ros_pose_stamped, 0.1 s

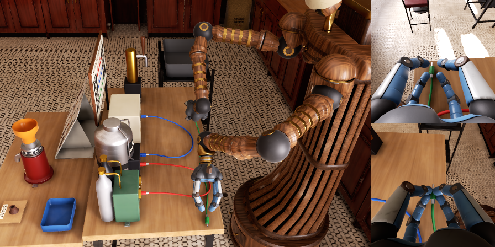R 564 -234 74, 4 -77 -64, -73 41 -54, 16, tips 0 -17 175, 13 0 174, 4 19 176, -18 -5 176. L 588 460 71, 5 76 -64, 74 40 54, 35, tips 0 28 179, 26 0 178, 0 -27 179, -26 0 179. Base. Camera 813 1415 1216, -10 -80 -59, -99 10 4
right_pose: {position: {x: 0.5640, y: -0.2344, z: 0.0739}, orientation: {x: 0.370, y: -0.827, z: 0.395, w: 0.152}}
right_gripper: {position: 0.0160}
right_thumb: {thumb_x: 0.0000, thumb_y: -0.0167, thumb_z: 0.1749}
right_index: {index_x: 0.0131, index_y: 0.0003, index_z: 0.1736}
right_middle: {middle_x: 0.0044, middle_y: 0.0189, middle_z: 0.1762}
right_ring: {ring_x: -0.0180, ring_y: -0.0048, ring_z: 0.1762}
left_pose: {position: {x: 0.5876, y: 0.4595, z: 0.0707}, orientation: {x: -0.377, y: -0.824, z: -0.395, w: 0.149}}
left_gripper: {position: 0.0352}
left_thumb: {thumb_x: 0.0000, thumb_y: 0.0283, thumb_z: 0.1789}
left_index: {index_x: 0.0264, index_y: 0.0000, index_z: 0.1782}
left_middle: {middle_x: -0.0003, middle_y: -0.0265, middle_z: 0.1785}
left_ring: {ring_x: -0.0265, ring_y: 0.0000, ring_z: 0.1786}
base: {forward: 0.0000, left: 0.0000, turn_left: 0.000}

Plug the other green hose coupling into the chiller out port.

right_pose: {position: {x: 0.5641, y: -0.2344, z: 0.0739}, orientation: {x: 0.370, y: -0.827, z: 0.395, w: 0.152}}
right_gripper: {position: 0.0009}
right_thumb: {thumb_x: 0.0000, thumb_y: -0.0167, thumb_z: 0.1745}
right_index: {index_x: 0.0126, index_y: 0.0003, index_z: 0.1728}
right_middle: {middle_x: 0.0004, middle_y: 0.0124, middle_z: 0.1725}
right_ring: {ring_x: -0.0120, ring_y: -0.0001, ring_z: 0.1724}
left_pose: {position: {x: 0.5882, y: 0.4636, z: 0.0627}, orientation: {x: -0.377, y: -0.824, z: -0.395, w: 0.148}}
left_gripper: {position: 0.0439}
left_thumb: {thumb_x: 0.0000, thumb_y: 0.0317, thumb_z: 0.1789}
left_index: {index_x: 0.0314, index_y: 0.0000, index_z: 0.1784}
left_middle: {middle_x: -0.0003, middle_y: -0.0314, middle_z: 0.1787}
left_ring: {ring_x: -0.0314, ring_y: 0.0000, ring_z: 0.1788}
base: {forward: 0.0001, left: 0.0000, turn_left: 0.000}
